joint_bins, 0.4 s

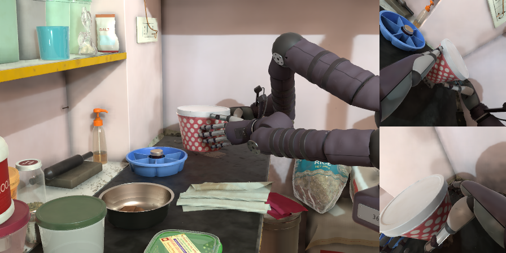R joints 72 42 -44 96 -62 -84 116, 129 -846 91, 90 5 -43, 5 -100 -1, 114, tips 15 -34 132, 19 120 134, 4 120 135, -12 120 130, -29 121 112. L joints -59 114 73 27 118 -5 -110, 128 -728 125, -61 -78 -14, -78 58 21, 32, tips 61 -118 83, 28 -160 109, 4 -171 116, -19 -161 111, -41 -137 96. Torso joints 464. Camera 995 347 439, -52 -82 -23, -85 53 0

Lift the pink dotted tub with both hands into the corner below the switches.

129 131 130 127 130 128 126 255 128 128 128 128 128 128 128 128 128 128 128 128 128 128 128 123 121 87 125 168 145 130 33 128 128 128 128 128 128 128 131 131 128 128 128 128 128 128 128
